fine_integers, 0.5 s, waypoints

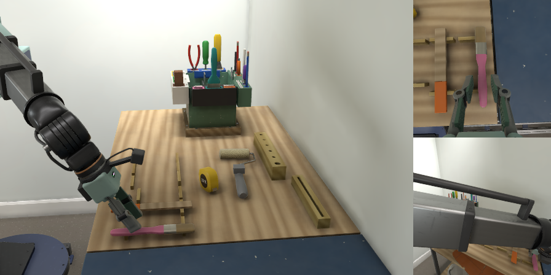R 556 -565 53, 50 0 -87, 0 -100 0, 33. Base. Camera 644 -1292 560, 8 91 -41, 100 -9 0
55592,-56512,5303,30353,-43,8050,3289,0,0,0

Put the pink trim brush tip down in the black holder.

57365,-56468,2264,30333,92,8186,3292,-1,0,0
